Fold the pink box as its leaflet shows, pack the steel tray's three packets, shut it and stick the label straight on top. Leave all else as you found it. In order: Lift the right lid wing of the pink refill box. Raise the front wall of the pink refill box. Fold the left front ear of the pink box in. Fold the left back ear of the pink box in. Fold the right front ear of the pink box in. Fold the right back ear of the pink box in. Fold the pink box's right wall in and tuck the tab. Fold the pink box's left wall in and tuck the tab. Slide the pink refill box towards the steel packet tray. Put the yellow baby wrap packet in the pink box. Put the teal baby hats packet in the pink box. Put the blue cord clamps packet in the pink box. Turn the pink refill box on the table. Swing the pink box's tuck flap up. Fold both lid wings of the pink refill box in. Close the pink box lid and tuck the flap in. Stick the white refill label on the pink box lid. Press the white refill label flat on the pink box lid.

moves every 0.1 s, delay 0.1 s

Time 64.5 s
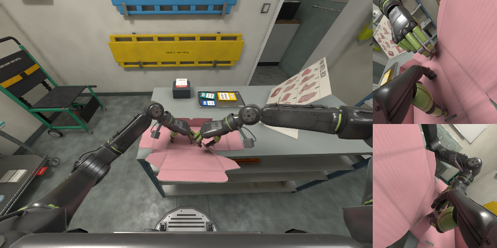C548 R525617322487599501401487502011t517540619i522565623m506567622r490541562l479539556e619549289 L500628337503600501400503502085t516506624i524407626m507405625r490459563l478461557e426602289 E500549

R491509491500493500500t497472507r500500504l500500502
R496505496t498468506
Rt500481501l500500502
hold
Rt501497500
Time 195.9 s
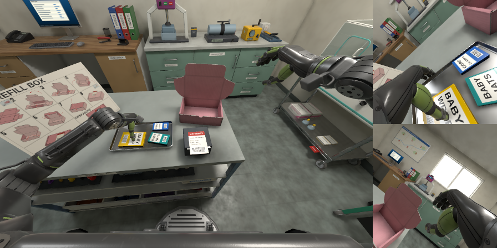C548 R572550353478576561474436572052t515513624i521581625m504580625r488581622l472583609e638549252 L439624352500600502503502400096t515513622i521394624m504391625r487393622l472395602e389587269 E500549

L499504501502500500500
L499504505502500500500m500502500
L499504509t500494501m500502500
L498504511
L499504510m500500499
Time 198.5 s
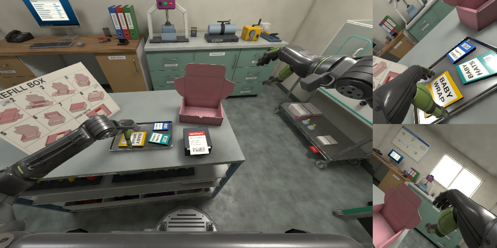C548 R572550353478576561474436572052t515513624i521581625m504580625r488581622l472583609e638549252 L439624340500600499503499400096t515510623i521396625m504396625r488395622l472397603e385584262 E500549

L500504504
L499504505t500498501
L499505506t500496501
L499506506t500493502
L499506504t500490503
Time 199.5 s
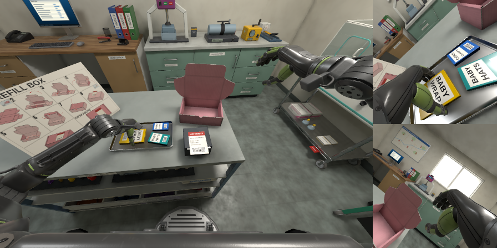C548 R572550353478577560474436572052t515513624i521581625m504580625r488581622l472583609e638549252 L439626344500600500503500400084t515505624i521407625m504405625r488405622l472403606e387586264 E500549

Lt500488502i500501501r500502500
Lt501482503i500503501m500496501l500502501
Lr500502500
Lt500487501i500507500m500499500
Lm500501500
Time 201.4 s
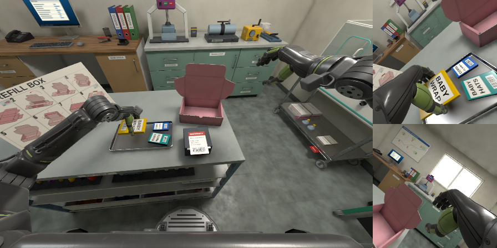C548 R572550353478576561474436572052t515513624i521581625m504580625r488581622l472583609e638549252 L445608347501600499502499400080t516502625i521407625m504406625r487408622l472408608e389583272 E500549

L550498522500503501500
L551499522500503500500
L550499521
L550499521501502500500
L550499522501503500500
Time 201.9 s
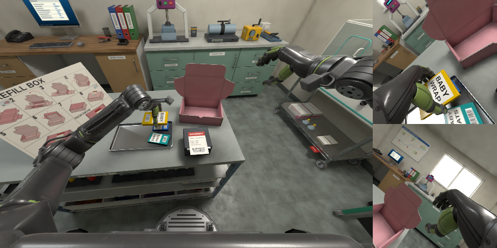C548 R572550353478577560474436572052t515513624i521581625m504580625r488581622l472583609e638549251 L472608359500600498498498400080t516502625i521407625m504406625r487408622l472408608e410586292 E500549

L549499522501503500500
L549499522501502500500
L549500522501502499500e544489519
L549499522501503499500
L548499522501503500500
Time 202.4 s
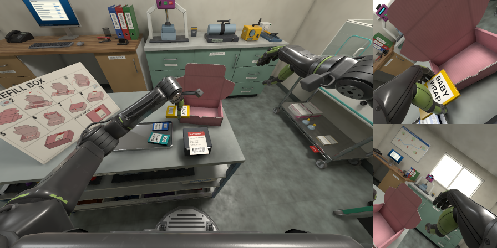C548 R572550353478577560474436572052t515513624i521581625m504580625r488581622l472583609e638549251 L499608371500600498493498400080t516502625i521407625m504406625r487408622l472408608e434583304 E500549

L548499522501502500500
L548499521501502499500e551478507
L544499520501502499500e546471505
L535499517501502500500t498489501i499508501e541470502
L519499510e525481499
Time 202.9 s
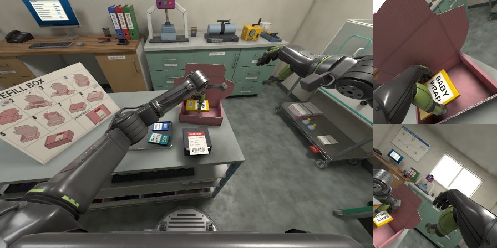C548 R572550353478577560474436572052t515513624i521581625m504580625r488581622l472583609e637549251 L524608383500600498489498401080t516502625i521407625m504406625r487408622l472408608e461572310 E500549

L504498503501500499500
hold
hold
hold
hold
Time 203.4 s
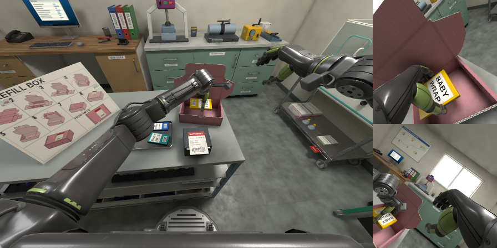C548 R572549353478576561474436572052t515513624i521581625m504580625r488581622l472583609e638549251 L528608385500600499488499401080t515502625i520407625m504406625r487408622l472408608e467567310 E500549

L500509498t501489501e501501499
L500520498e501502499
L498531499e501504498
L498535499e504505498
L498532499e505506497
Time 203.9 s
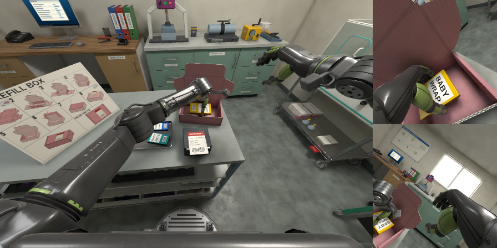C548 R572550353478576561474436572052t515513624i521581625m504580625r488581622l472583609e637549251 L528619385500600499488499401080t515502625i520407625m504406625r487408622l472408608e467569310 E500549

L499524499t500492501i500506501e506506496
L499514498t500497500i500502500m500501500r500501500
L499507498t500501500i500499500m500499500r500499500l500499500
Lt500503500i500497500m500496500r500496500l500497499
L498501498t500504500i500495500m500494500r500495500l500495498
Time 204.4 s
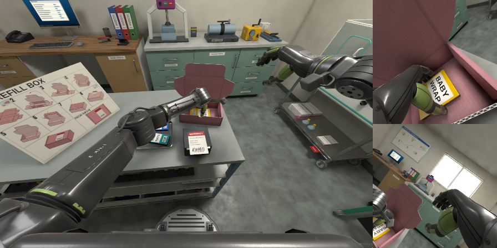C548 R572550353478576561474435572052t515513624i521581625m504580625r488581622l472583609e638549252 L528627386500600500489500401083t516503625i521405625m504406625r487407622l472408608e468571309 E500549

L498491499t500506499i500494500m500491501r500491500l500492497e498493502
L498478500t500506499m500490501l500493497e497484505
L498463499t500502500m500495500r500496500e494478506
L496455496t500492501i500507500m500506500r500506500l500504502e490477506
L487460489t500489501i500511500m500511500r500511500e477481507
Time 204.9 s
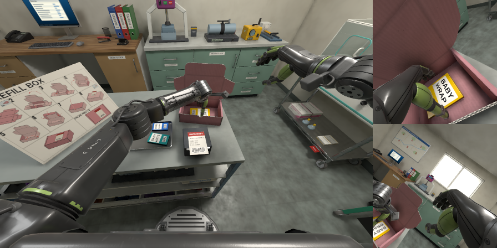C549 R572550353478577560474436572052t515513624i521581625m504580625r488581622l472583609e637549251 L528617385500600499489499401096t515509624i521399625m504396625r487398622l472400604e466565310 E500549

L478471482i500504500m500506500r500505500l500504502e463485506
L467486474499501500500t500496500i501500500m501500500r500504500l500502501
L459496467499502500500i500502500m500504500r500502500l500502501
L456501463499502499500t500498500i500502500m500502500r500503500
L456501463t500493500i500504500m500503500
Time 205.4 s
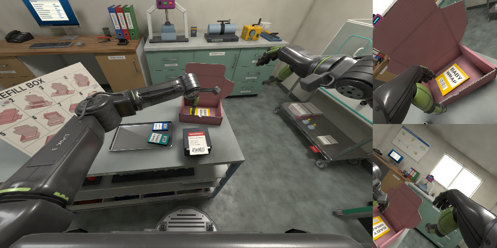C549 R572550353478576560474436572052t515513624i521581625m504580625r488581622l472583609e638549251 L513607373500600500487500401077t516499625i521408626m504406625r487408622l473406608e444560312 E500549

L456501463499502500500t499500500i501500500e449501487
L456502463t500496500i500503500m500503500e449498483
L456501463499502500500t500502500i500500499m500502500
L456501463
L457501464499501500500i500499500
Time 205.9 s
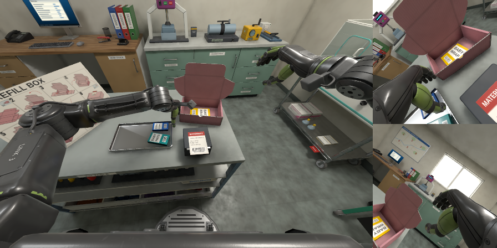C548 R572550353478576561474436572052t515513624i521581625m504580625r488581622l472583609e638549251 L490607354500600500484500401071t515495625i521410625m504409625r487409622l473407608e415561304 E500549

L459501466499502500500
L466501472
L475501480
L487500489
hold
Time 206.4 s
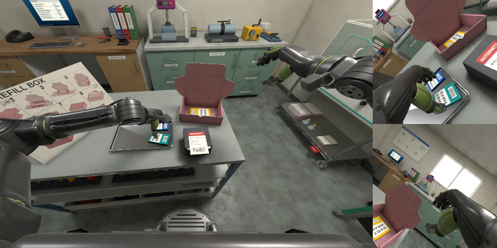C548 R572550353478576561474436572052t515513624i521581625m504580625r488581622l472583609e638549252 L473608340500600500482500402072t515497625i521409625m504409625r487409622l473407608e396561291 E500549

hold
hold
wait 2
L499499499
L498499500
hold
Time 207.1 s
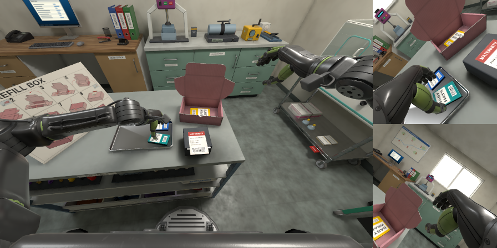C548 R572550353478576560474436572052t515513624i521581625m504580625r488581622l472583609e638549252 L472608339500600499482499402072t515497625i521409625m504409625r487409622l473407608e395561290 E500549

hold
hold
L500508499i500501500r500503500l500503501
L500518499500501500500t500496500i500504500m500502500
L500526499t500501500i500501500m500501500e501509499
L499529500500501500500t500495500i500503500m500502500
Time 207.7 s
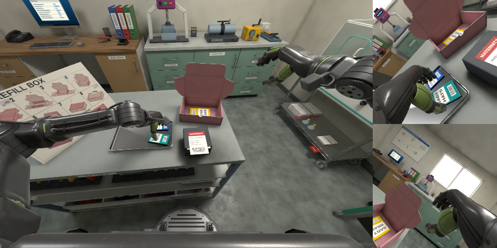C548 R572550353478576561474436572052t515513624i521581625m504580625r488581622l472583609e638549252 L472612340500600499481499402071t515496625i521411625m504409625r487411622l473409609e395563289 E500549

L499526500t500501500i500501500m500501500
L499520499t500495500i500504500m500502500
L499514498t500501500i500501500m500501500
L499511498t500495500i500503500m500502500r500506500l500505500
L500506499t500493499i500510500m500510500r500510500l500511500
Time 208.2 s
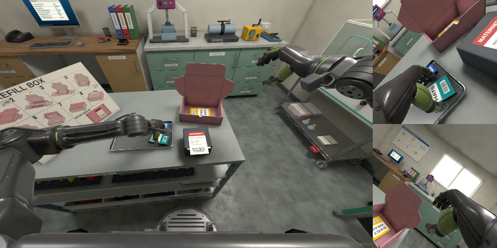C548 R572550353478577560474436572052t515513624i521581625m504580625r488581622l472583609e638549251 L472625340500600499481499402065t515493625i521415625m504412625r487411622l473410609e396568288 E500549

L500503499t500491499i500512500m500512500r500512500l499512500
Lt500496500i500506500m500512500r500510500l499505500
Lt500497500i500501500m500497500r500501500
Lt500490500i500502500m500496500r500501499
Lt500484499i500504500m500497500
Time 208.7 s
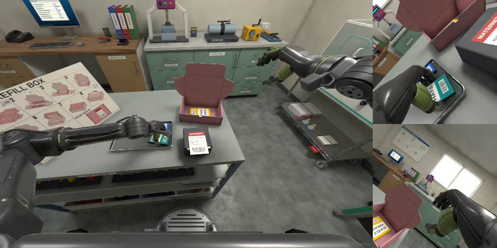C548 R572550353478576561474436572052t515513624i521581625m504580625r488581622l472583609e638549252 L472626340500600499481499402055t516491625i521421626m504422625r487423622l472422609e396569288 E500549

L499501499i500505499r500501500
Lt500485498i500509499m500504499l500502500
hold
Lt500487498
Lm500503500r501502499
hold
L499500498
L499493499
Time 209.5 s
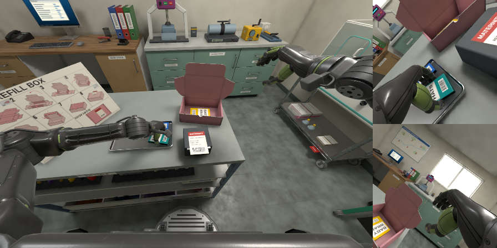C548 R572550353478576560474436572052t515513624i521581625m504580625r488581622l472583609e638549252 L472626340500600499481499402053t516488624i521420625m504419625r488420621l472423609e396570288 E500549

L499484499
L499470500
L501461502
L508461507e508482512
L517469514500499500500e516483519
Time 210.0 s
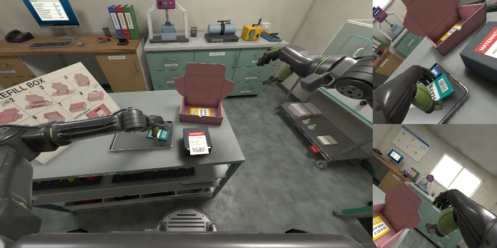C548 R572550353478577560474436572052t515513624i521581625m504580625r488581622l472583609e638549251 L472615340500600499481499402053t516488624i521420626m504420625r488420621l472423609e395565289 E500549

L529481524
L538493530500498500500
L542499533
L542500534501498500500
L542499534
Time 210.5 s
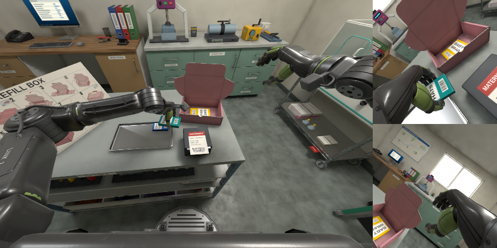C548 R572550353478577560474436572052t515513624i521581625m504580625r488581622l472583609e638549251 L489607353500600498483498401053t516488624i521420626m504420625r488420621l472423609e412561302 E500549

L542499534501498500500e551498519
L541499534502498500500e553495516
L541500534502498500500
L541500534501498500500
L540498533501498500500
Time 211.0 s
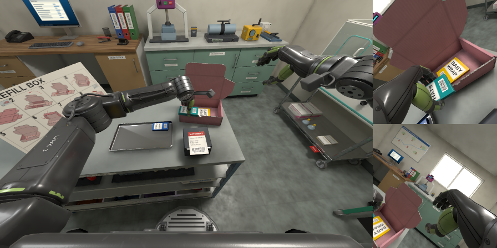C548 R572550353478577560474436572052t515513624i521581625m504580625r488581622l472583609e638549251 L512607372500600498486498401053t516488624i521420626m504420625r488420621l472423609e440560312 E500549

L533498527
L524499520502499500500
L512499511
hold
hold
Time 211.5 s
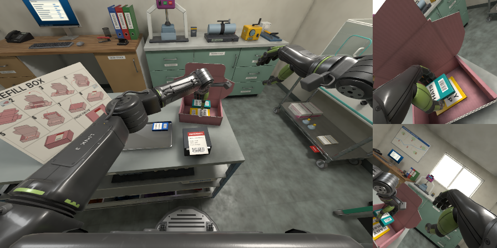C548 R572550353478576560474436572052t515513624i521581625m504580625r488581622l472583609e637549251 L527607385500600498489498401053t516488624i521420626m504420625r488420621l472423609e464559312 E500549

hold
L500509500
L501520501
L501529501
L500531501
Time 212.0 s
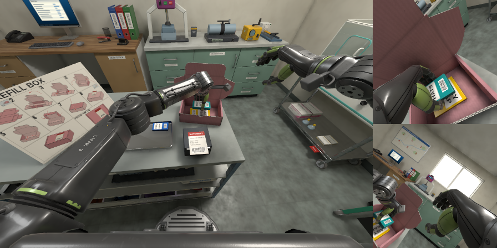C548 R572550353478576561474436572052t515513624i521581625m504580625r488581622l472583609e638549251 L528612386500600499489499401053t516488624i521420626m504420625r488420621l472423609e466561311 E500549

L499527500
L499519499t500490499i500507499m500502499r500501500
L499510499t500497500i500502500m500501500
Lt500501500i500498500m500499500r500499500l500499500
L499502498t500503500i500496500m500496500r500496500l500496500
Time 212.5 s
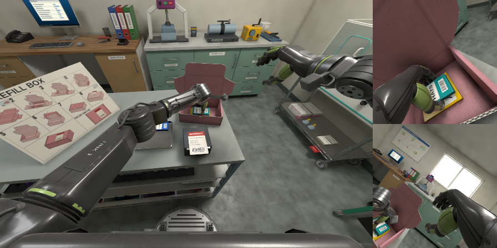C548 R572549353478576561474436572052t515513624i521581625m504580625r488581622l472583609e638549252 L528623387500600500489500401053t515489624i521421625m504420625r488420621l472423609e469567310 E500549

L498496499499500500500t500505500i500494500m500494500r500494500l500494500
L498483499i500494500m500494500r500495500l500489500e497489503
L498468499t500502500r500497500e494482504
L495461497500502500500i500499500m500499500e490480506
L491462495500505500500t500505500i500495500m500494500r500494500l500495498
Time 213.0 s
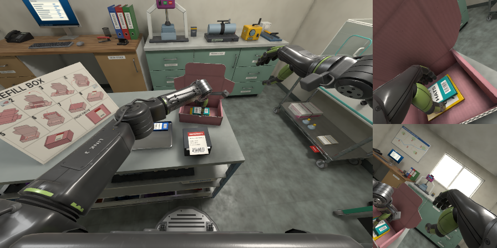C549 R572550353478577560474436572052t515513624i521581625m504580625r488581622l472583609e637549251 L528617386500600499489499401065t515493624i521413625m504413625r488414621l472411609e468563310 E500549

L484475492500510500500t500514500i500484500m500483500r500486500l501490496
L477489489499515500500t500514500i500486500m500484500r500483500l500490495
L472498487499518499500t500511499l500491496
L471500486499519499500i500497499
L471500486500519500500l500498499
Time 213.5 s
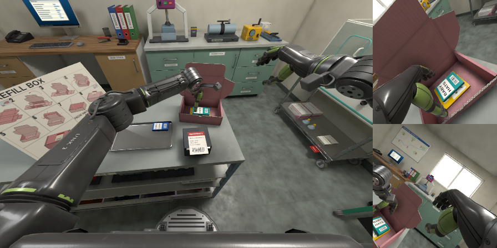C548 R572550353478576561474436572052t515513624i521581625m504580625r488581622l472583609e638549251 L519606383500600499468499405096t515508624i521398625m504396625r488396622l473400604e450560313 E500549

L472500486500519500500l500499500
L473501486499519500500
L472501486499519500500
L471500487499519499500
L470501487499519500500
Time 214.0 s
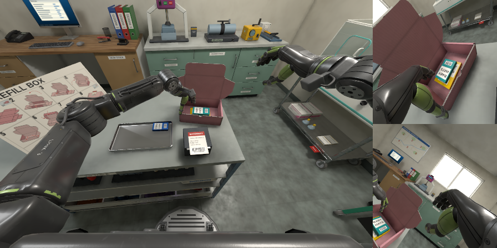C548 R572550353478576561474436572052t515513624i521581625m504580625r488581622l472583609e638549251 L505607376500600500437500423096t515510623i521396625m504396625r488395621l473398604e430564310 E500549

L471500487500519500500
L472500486500519500500
L472500486499519500500
L471500487499519500500e483502491
L471501487499519500500e485500492
